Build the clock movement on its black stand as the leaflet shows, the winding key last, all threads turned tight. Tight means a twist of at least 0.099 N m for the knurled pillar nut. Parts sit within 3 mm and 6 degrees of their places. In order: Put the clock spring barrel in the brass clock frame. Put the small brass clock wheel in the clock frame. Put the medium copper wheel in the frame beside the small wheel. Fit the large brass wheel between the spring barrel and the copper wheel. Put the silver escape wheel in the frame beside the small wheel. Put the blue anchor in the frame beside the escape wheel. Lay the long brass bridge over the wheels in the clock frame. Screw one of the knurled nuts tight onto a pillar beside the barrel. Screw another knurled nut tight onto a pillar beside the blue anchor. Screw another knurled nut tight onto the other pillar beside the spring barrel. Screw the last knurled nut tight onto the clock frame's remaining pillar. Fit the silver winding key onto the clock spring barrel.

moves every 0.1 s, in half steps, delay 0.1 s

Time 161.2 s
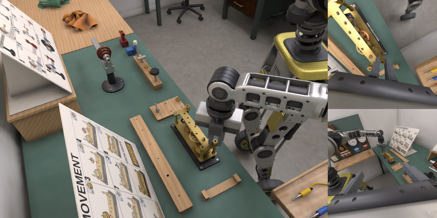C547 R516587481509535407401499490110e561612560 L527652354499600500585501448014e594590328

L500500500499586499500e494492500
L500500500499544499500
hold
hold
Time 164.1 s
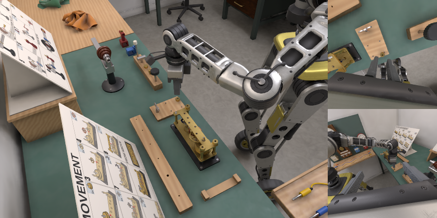C547 R516587481509535407401499490110e561612560 L503657415500600500515500599024e553611364

L500500500500502500500
hold
hold
L500514500
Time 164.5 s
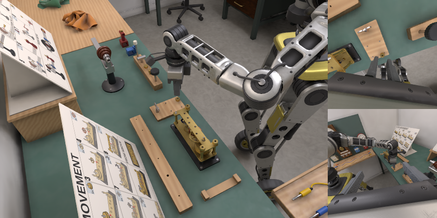C547 R516587481509535407401499490110e561612560 L503658415500600500516500599024e553612364

L500530500
L501538501
L500534500
L500528500
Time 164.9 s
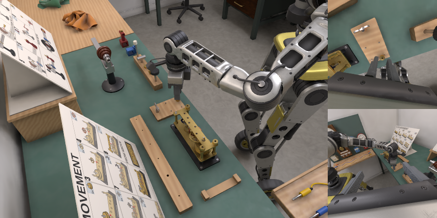C547 R516587481509535407401499490110e561612560 L503665415500600500516500599024e555614365

L500522500
L500514500
hold
hold
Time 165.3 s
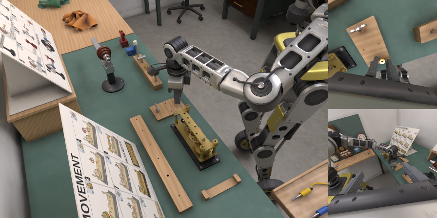C547 R516587481509535407401499490110e561612560 L503668415500600500516500599024e555615365

hold
L500500500500500500476
hold
hold
hold
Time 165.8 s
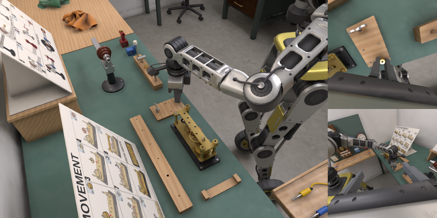C547 R516587481509535407401499490110e561612560 L503668415500600500516500599014e555615365

L500492500
L500478500
L500458500500474500500
L500442500500428500500
L500426497500398500500e490484499
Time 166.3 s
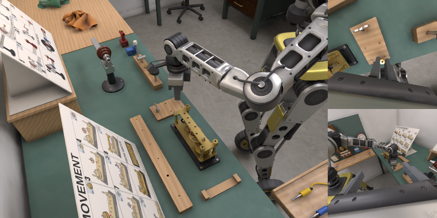C547 R516587481509535407401499490110e561612560 L503661415500600500501500600014e554614365

L499412496500388500500e480448486
L498418476499386499500e484430468
L496442446499386499500e502438455
L495468422500386500500e522468452
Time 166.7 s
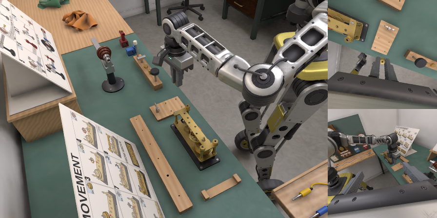C547 R516587481509535407401499490110e561612560 L503644412500600500426500568014e552602358

L493486410500386500500
L493498410500388500500
L493502418500388500500
L495506436500402500500
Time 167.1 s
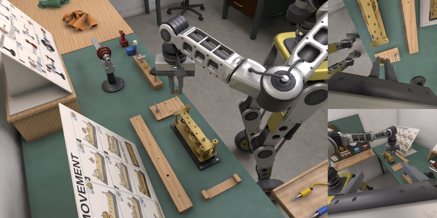C547 R516587481509535407401499490110e561612560 L501641393500600500401500489014e559601350

L497512460499428499500
L498518482499458499500
L500522494500484500500
L500516497
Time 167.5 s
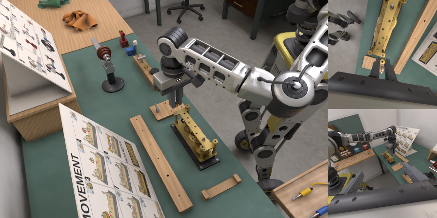C547 R516587481509535407401499490110e561612560 L501645385501600500416501445014e562602348

L500508500
hold
hold
hold
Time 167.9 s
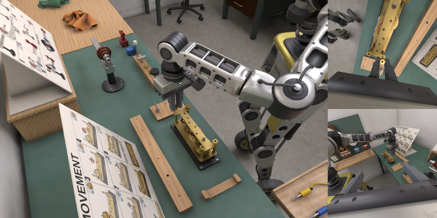C547 R516587481509535407401499490110e561612560 L501646385500600500416500445014e562603348

hold
L500506500
L500514500
L500516500
L500514500
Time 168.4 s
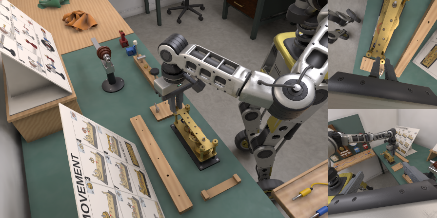C547 R516587481509535407401499490110e561612560 L501648385500600500416500446014e562603348

L500512500
L500510500500506500500
L500508500500542500500
L500502500500582500500
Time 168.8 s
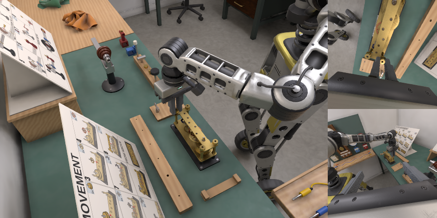C547 R516587481509535407401499490110e561612560 L501650385500600500410500457014e562604348

L500502500500600500500
L500502500500602500500
L500502500500604500500
L500502500500604500500
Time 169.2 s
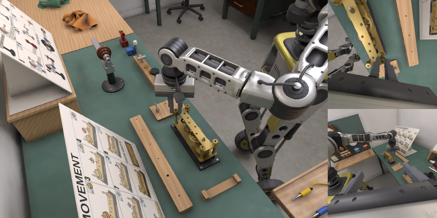C547 R516587481509535407401499490110e561612560 L501650385500600500402500522014e562602348

L500502500500604500500
L500502500500602500500
L500502500500602500500
L500502500500604500500
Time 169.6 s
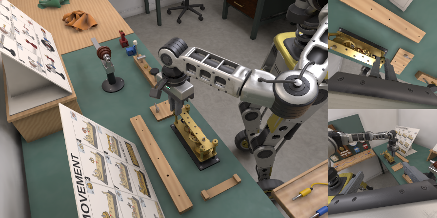C547 R516587481509535407401499490110e561612560 L501651385500600500454500589014e562600347

L500502500500604500500
L500502500501604499500
L500502500501604499500
L500502500500602500500
